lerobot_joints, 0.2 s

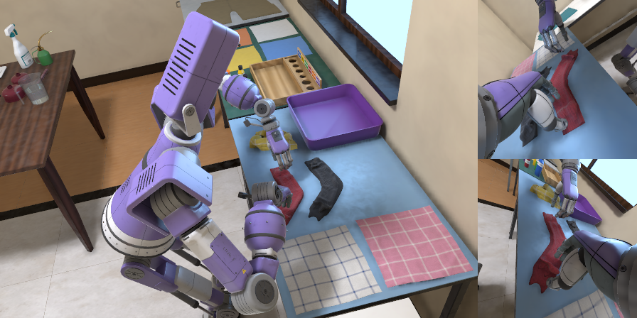R joints 63 35 -67 134 37 -73 19, 327 26 828, 0 0 -100, 44 90 0, 48, tips 15 15 124, 21 78 126, 4 79 125, -12 79 122. L joints 34 87 -34 121 102 -39 -55, 356 272 820, 4 1 -100, -33 94 0, 48, tips 15 -15 124, 21 -78 125, 4 -78 125, -12 -78 122. Torso joints 405. Base. Camera 302 -881 1876, -6 75 -66, 99 -3 -13
{"right_j1.pos": 63.5, "right_j2.pos": 34.8, "right_j3.pos": -67.2, "right_j4.pos": 133.6, "right_j5.pos": 36.8, "right_j6.pos": -73.3, "right_j7.pos": 18.6, "right_grip.pos": 50, "right_thumb_x.pos": 15.2, "right_thumb_y.pos": 15.4, "right_thumb_z.pos": 124.4, "right_index_x.pos": 21.1, "right_index_y.pos": 77.9, "right_index_z.pos": 125.5, "right_middle_x.pos": 4.0, "right_middle_y.pos": 78.5, "right_middle_z.pos": 125.2, "right_ring_x.pos": -12.3, "right_ring_y.pos": 78.6, "right_ring_z.pos": 121.9, "left_j1.pos": 33.9, "left_j2.pos": 86.6, "left_j3.pos": -34.4, "left_j4.pos": 120.5, "left_j5.pos": 102.1, "left_j6.pos": -38.7, "left_j7.pos": -55.1, "left_grip.pos": 50, "left_thumb_x.pos": 14.5, "left_thumb_y.pos": -15.5, "left_thumb_z.pos": 124.1, "left_index_x.pos": 21.0, "left_index_y.pos": -77.8, "left_index_z.pos": 124.9, "left_middle_x.pos": 3.7, "left_middle_y.pos": -78.3, "left_middle_z.pos": 124.9, "left_ring_x.pos": -12.3, "left_ring_y.pos": -78.4, "left_ring_z.pos": 121.9, "t1.pos": 404.6, "forward.pos": 0.0, "left.pos": 0.0, "turn_left.pos": 0.0}

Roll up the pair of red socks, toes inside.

{"right_j1.pos": 66.4, "right_j2.pos": 36.9, "right_j3.pos": -66.1, "right_j4.pos": 132.1, "right_j5.pos": 44.1, "right_j6.pos": -70.8, "right_j7.pos": 12.5, "right_grip.pos": 50, "right_thumb_x.pos": 15.4, "right_thumb_y.pos": 15.3, "right_thumb_z.pos": 124.4, "right_index_x.pos": 21.0, "right_index_y.pos": 78.1, "right_index_z.pos": 125.5, "right_middle_x.pos": 4.1, "right_middle_y.pos": 78.8, "right_middle_z.pos": 125.0, "right_ring_x.pos": -12.3, "right_ring_y.pos": 78.7, "right_ring_z.pos": 121.9, "left_j1.pos": 35.5, "left_j2.pos": 85.7, "left_j3.pos": -33.6, "left_j4.pos": 121.3, "left_j5.pos": 100.4, "left_j6.pos": -42.4, "left_j7.pos": -53.9, "left_grip.pos": 50, "left_thumb_x.pos": 14.6, "left_thumb_y.pos": -15.2, "left_thumb_z.pos": 124.1, "left_index_x.pos": 21.0, "left_index_y.pos": -77.9, "left_index_z.pos": 124.9, "left_middle_x.pos": 3.7, "left_middle_y.pos": -78.5, "left_middle_z.pos": 124.9, "left_ring_x.pos": -12.3, "left_ring_y.pos": -78.6, "left_ring_z.pos": 121.9, "t1.pos": 404.5, "forward.pos": 0.0, "left.pos": 0.0, "turn_left.pos": 0.0}
